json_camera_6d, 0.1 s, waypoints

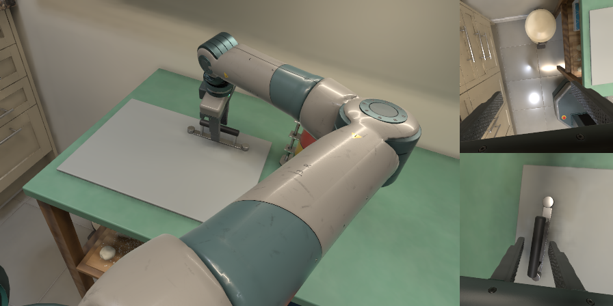R -29 -66 850, -3 49 87, -34 81 -47, 45. L -556 -354 642, -13 72 68, 94 31 -15, 128. Base. Camera 584, 13 -72 -68
{"right": {"position": [-0.029, -0.066, 0.850], "rotation": [0.940, 0.309, -0.141, -0.339, 0.812, -0.475], "gripper": 0.045}, "left": {"position": [-0.556, -0.354, 0.642], "rotation": [0.314, -0.619, 0.720, 0.940, 0.307, -0.146], "gripper": 0.128}, "base": [0.000, 0.000, 0.000]}

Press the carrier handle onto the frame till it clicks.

{"right": {"position": [-0.029, -0.064, 0.854], "rotation": [0.939, 0.314, -0.137, -0.341, 0.811, -0.476], "gripper": 0.045}, "left": {"position": [-0.556, -0.354, 0.641], "rotation": [0.314, -0.620, 0.719, 0.940, 0.308, -0.146], "gripper": 0.128}, "base": [0.000, 0.000, 0.000]}
